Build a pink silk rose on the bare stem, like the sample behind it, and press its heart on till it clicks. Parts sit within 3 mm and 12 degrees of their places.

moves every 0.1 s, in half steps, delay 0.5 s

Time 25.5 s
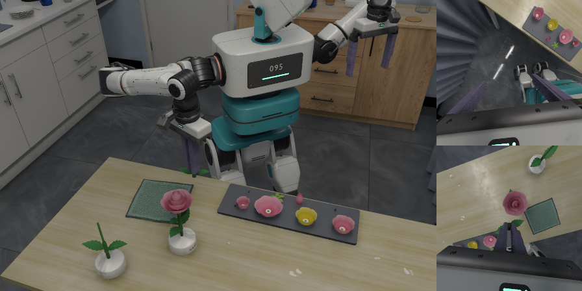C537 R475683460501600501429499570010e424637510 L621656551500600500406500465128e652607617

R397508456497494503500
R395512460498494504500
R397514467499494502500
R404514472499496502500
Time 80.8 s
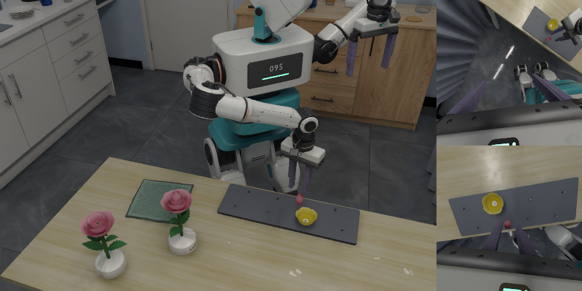C537 R562733494500600500420500561038e492640483 L621656551500600500406500465128e652607617

hold
hold
hold
hold
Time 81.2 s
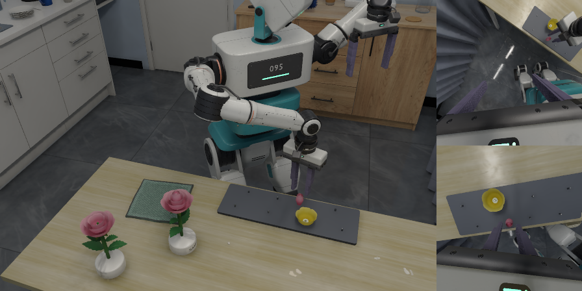C537 R564735495500600500420500561038e494641483 L621656551500600500406500465128e652607617

R500516500
R500534500
R500536500
R500528500500502500500
R500516500
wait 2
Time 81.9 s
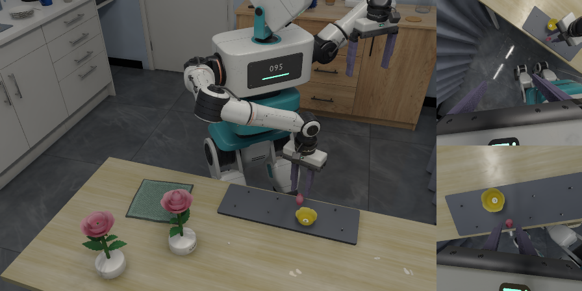C537 R564739495500600500420500561038e495643483 L621656551500600500406500465128e652607617

R500500500500500500480
hold
hold
hold
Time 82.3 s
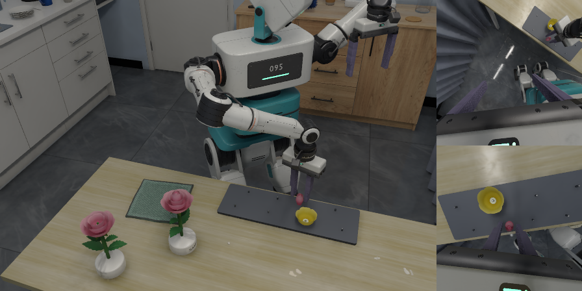C537 R564743495500600500421500561038e496646483 L621656551500600500406500465128e652607617

hold
hold
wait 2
R498480499
R495458496
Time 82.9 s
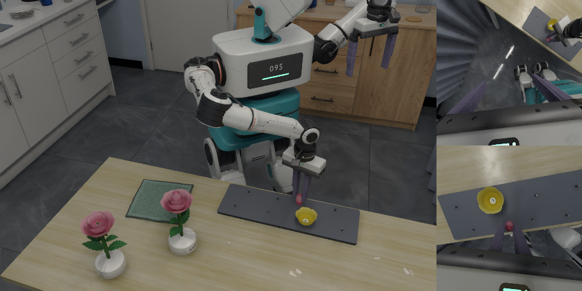C537 R564743495500600500421500561021e496646483 L621656551500600500406500465128e652607617

R481442484
R465434469
R449430456
R437434448
R429440445e425470510
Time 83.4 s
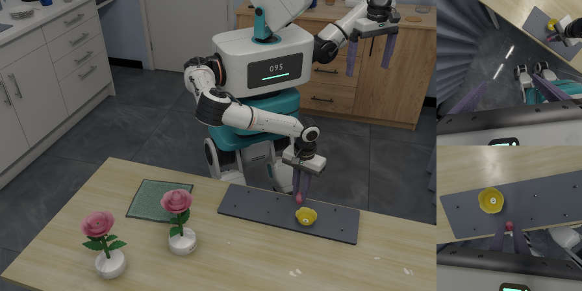C537 R563737494500600500421500561021e494643483 L621656551500600500406500465128e652607617

R428444445
R425448446
R423450445
R419452445
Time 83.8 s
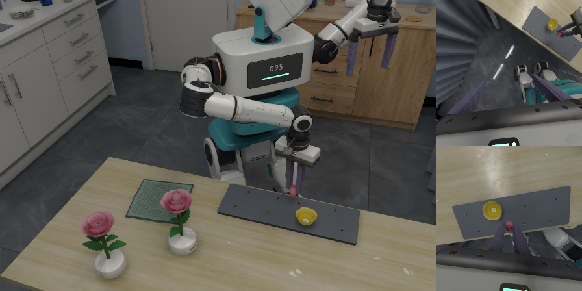C537 R553723486501600500421501561021e480637483 L621656551500600500406500465128e652607617

R417456449
R417458449499500502500e443494524
R414458450e446494526
R411460453e448500526
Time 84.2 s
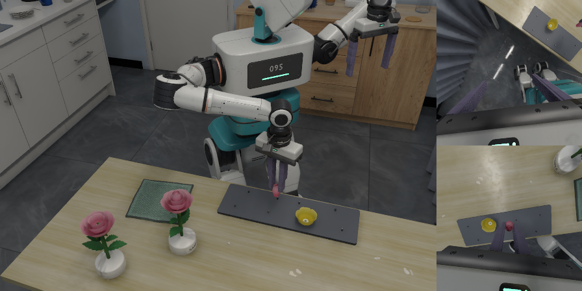C537 R536712473501600500421501561021e463633487 L621656551500600500406500465128e652607617

R410464455e451506525
R408466456e455506525
R407466458e459504527
R406468462
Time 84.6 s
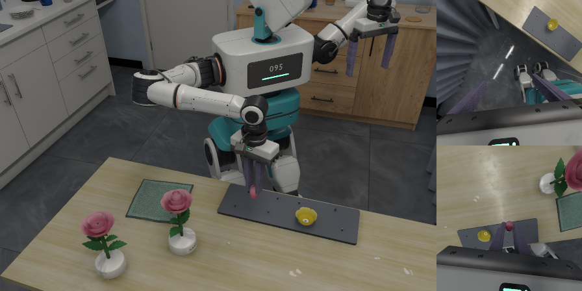C537 R518702462501600500421501561021e448632492 L621656551500600500406500465128e652607617

R402472465
R401474466
R401476468
R400478470
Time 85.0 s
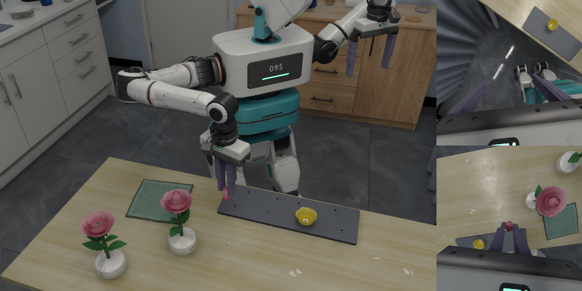C537 R497694453501600500421501561021e438634499 L621656551500600500406500465128e652607617

R399482472e480502518
R396486475e482500517
R394490479
R395494483
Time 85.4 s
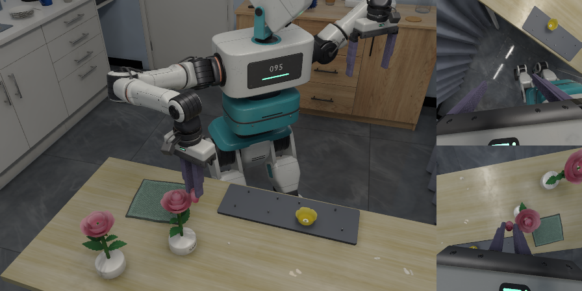C537 R476688445501600500421501561021e430636504 L621656551500600500406500465128e652607617

R395498483
R394504485
R396508490
R408512493
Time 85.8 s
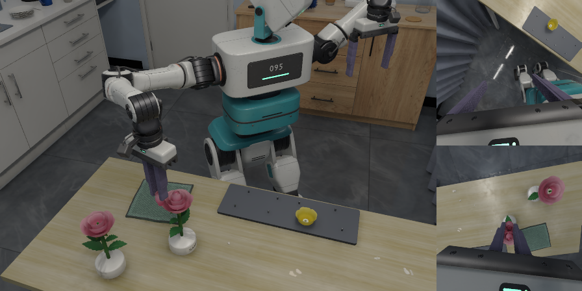C537 R453685440501600500421501561021e426638508 L621656551500600500406500465128e652607617

R425514493
R450512495
R468510498
R477508499
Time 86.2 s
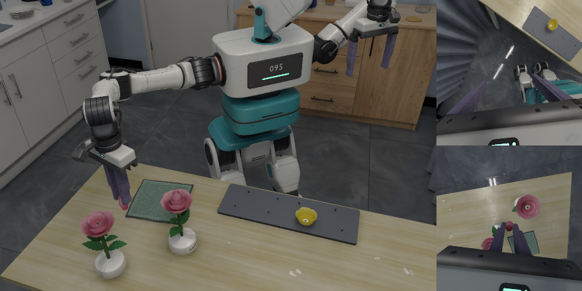C537 R429685437501600500421501561021e424640509 L621656551500600500406500465128e652607617

R481506499
R490504498
R498502499499500502500
hold
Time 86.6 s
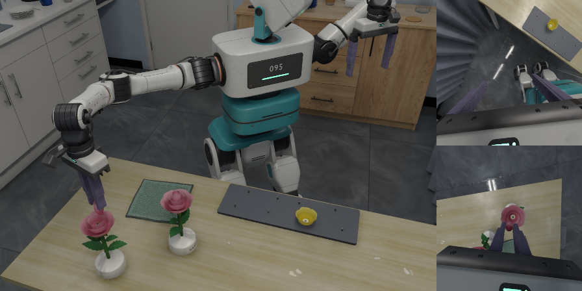C537 R417688437500600500421500561021e424640509 L621656551500600500406500465128e652607617

hold
hold
hold
hold
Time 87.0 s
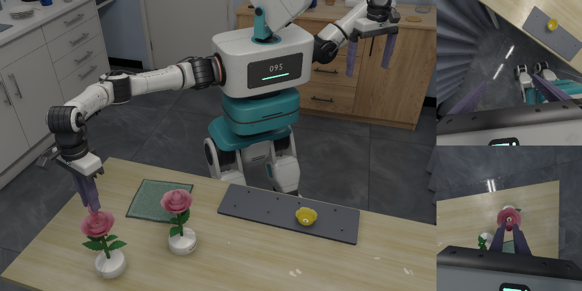C537 R414689437500600500421500561021e424641509 L621656551500600500406500465128e652607617

R500516500501500498490
R501532498
R500536500
R500528500
R500522500
R500518500
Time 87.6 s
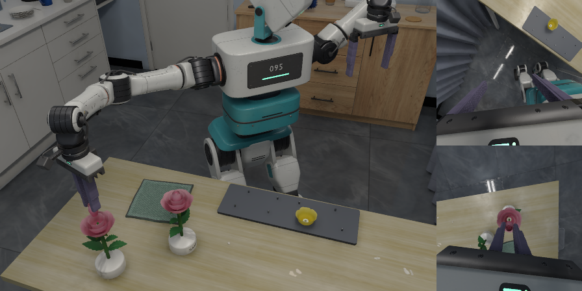C537 R415690437500600500421500561021e424641509 L621656551500600500406500465128e652607617

R500510500
R500504500
hold
hold
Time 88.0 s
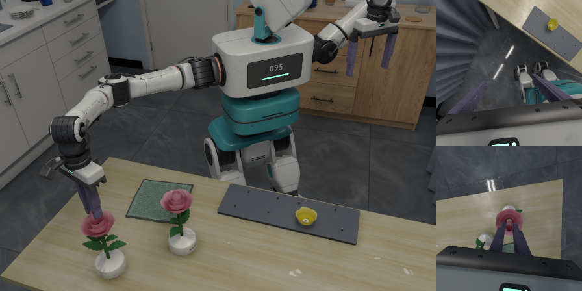C537 R415697437500600500421500561021e422644510 L621656551500600500406500465128e652607617

R500510500
R500520500
R500524500
R498532499
R498534499
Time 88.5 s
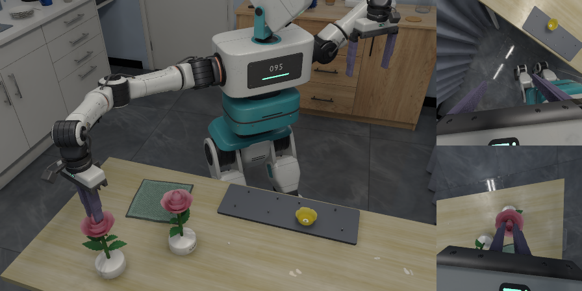C537 R415698436500600500421500561021e422644510 L621656551500600500406500465128e652607617

hold
hold
R498522499
R498510499e501492498
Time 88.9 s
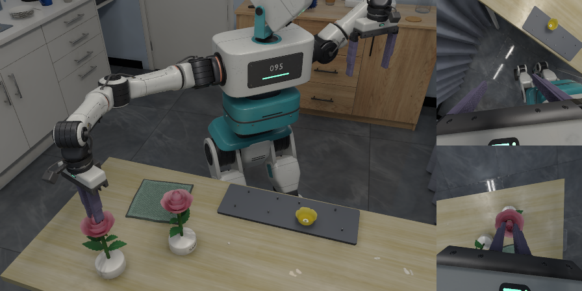C537 R415699437500600499421500561021e422645510 L621656552500600500406500465128e652606617

R498500499
R500492500
R500490500
hold
hold
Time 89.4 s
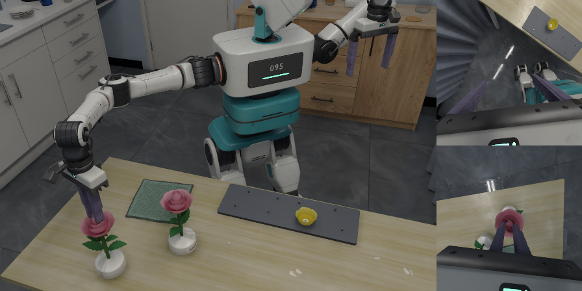C537 R415699437500600499421500561021e422644510 L621656552500600500406500465128e652607617

R503492499500500500500
hold
hold
hold
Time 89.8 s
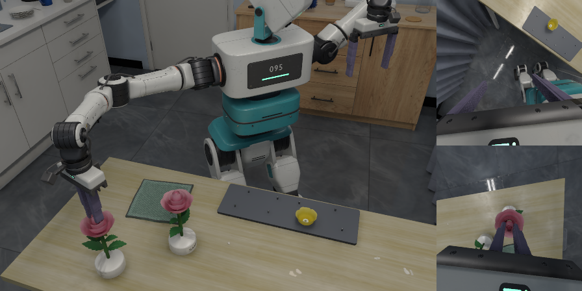C537 R414699437500600500421500561021e422644510 L621656551500600500406500465128e652607617

R500500500
R500504500500500500513
hold
hold
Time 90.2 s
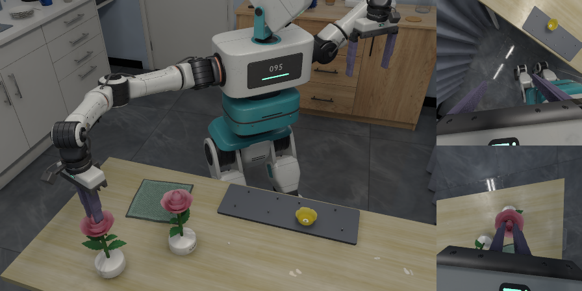C537 R414698436500600500421500561021e422643510 L621656551500600500406500465128e652607617

hold
hold
hold
hold
hold
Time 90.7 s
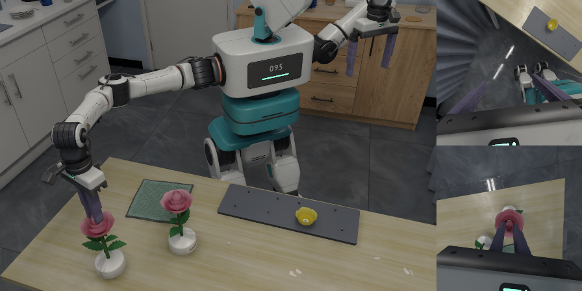C537 R414699436500600500421500561029e422644510 L621656551500600500406500465128e652607617

R499502502
hold
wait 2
R500474500
R505450504500500500540
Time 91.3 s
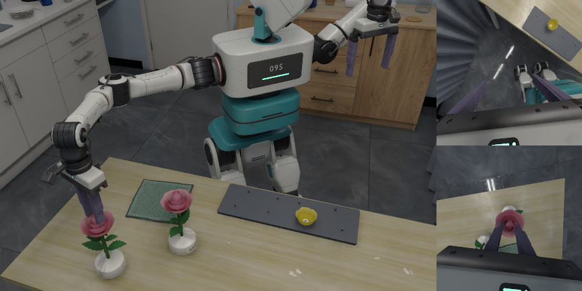C537 R414699436500600500421500561034e422644510 L621656551500600500406500465128e652607617

R527436513500500500540
R551438523500500500540
R563446530500500500540
R566458533500500500537
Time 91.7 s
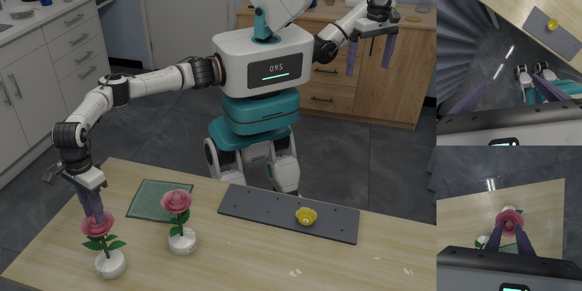C537 R414697437500600500421500561034e423643510 L621656551500600500406500465128e652607617

R553470528
R537482520503500499500
R520492510
hold
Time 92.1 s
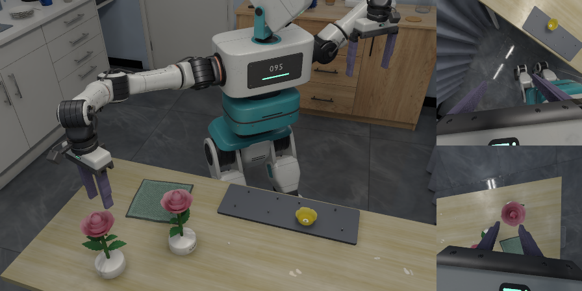C537 R424684441500600500421500561074e421641512 L621656551500600500406500465128e652607617

hold
R500500500
hold
hold
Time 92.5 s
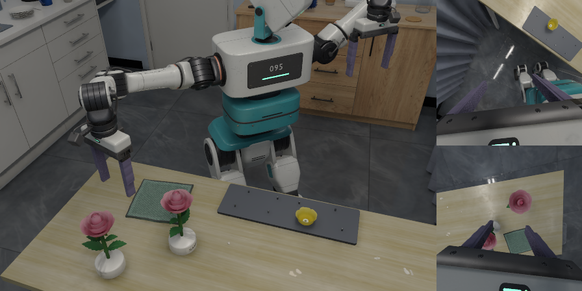C537 R432679445500600500421500561090e420640514 L621656551500600500406500465128e652607617

hold
R501500498
hold
hold
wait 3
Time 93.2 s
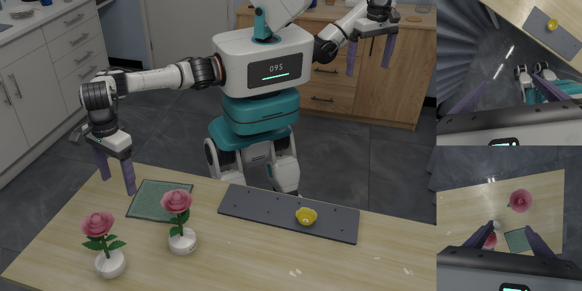C537 R432679445500600500421500561090e420640513 L621656551500600500406500465128e652607617

hold
hold
hold
hold
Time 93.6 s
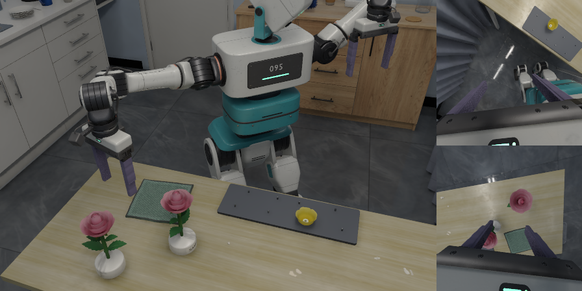C537 R432679445500600500421500561090e420640513 L621656551500600500406500465128e652607617

hold
hold
hold
hold
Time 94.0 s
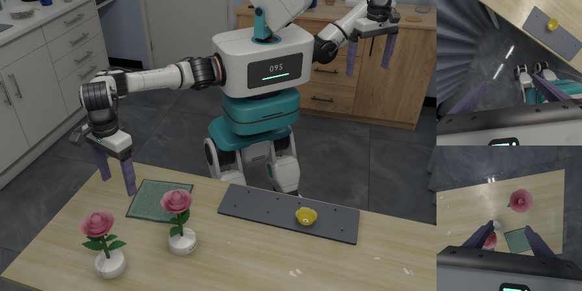C537 R432679445500600500421500561090e420640513 L621656551500600500406500465128e652607617

done
